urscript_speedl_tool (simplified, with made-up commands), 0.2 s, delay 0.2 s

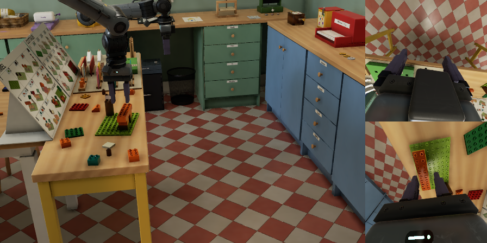R -242 520 1412, 0 100 0, -100 0 4, 40. L -98 495 2015, 0 100 0, 9 0 -100, 94. Base. Camera 1389, -2 40 92, 100 4 0

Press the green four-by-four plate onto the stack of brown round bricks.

right: speedl(in_tool([0.049, 0.210, 0.057, 0.00, 0.01, -0.41]), a=5)
right: rq_move(60)
left: speedl(in_tool([0.000, 0.000, 0.000, 0.00, 0.00, 0.00]), a=5)
left: rq_move(0)
set_base([0.000, 0.000, 0.00])
